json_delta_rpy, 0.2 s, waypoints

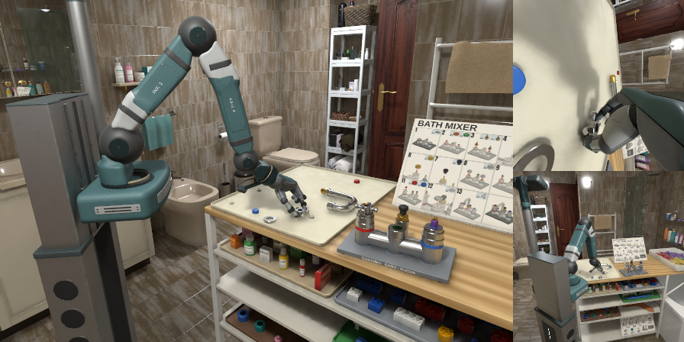R 550 46 900, 44 -42 -80, 69 72 0, 21, tips 15 21 125, 15 72 125, 6 43 74. Base. Camera 358 -923 1359, 6 95 -31, 100 -8 -4

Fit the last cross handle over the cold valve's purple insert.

{"arm": {"position": {"x": -0.2, "y": 0.1, "z": 0.3}, "grip": 0.20, "thumb": {"thumb_x": 0.0, "thumb_y": 3.1, "thumb_z": 0.0}, "index": {"index_x": -0.1, "index_y": -2.8, "index_z": 0.0}, "middle": {"middle_x": -0.2, "middle_y": 0.5, "middle_z": -0.3}}}
